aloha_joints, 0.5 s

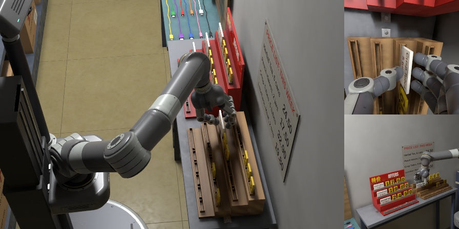R joints 57 51 105 112 -93 94 35, 567 93 110, 31 -1 -95, 95 -4 31, 16, tips 0 -8 174, 30 31 178, 0 30 178, -30 31 178. Torso joints 550. Camera 291 -1091 1448, 7 68 -73, 99 -12 -2
[0.995, 0.887, 1.825, 1.952, -1.623, 1.636, 0.613, 0.10, 0.000, -0.008, 0.174, 0.030, 0.031, 0.178, 0.000, 0.030, 0.178, -0.030, 0.031, 0.178, 0.550]

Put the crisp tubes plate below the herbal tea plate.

[0.993, 0.889, 1.821, 1.956, -1.625, 1.631, 0.619, 0.03, 0.000, 0.001, 0.169, 0.030, 0.031, 0.178, 0.000, 0.027, 0.179, -0.030, 0.031, 0.178, 0.550]
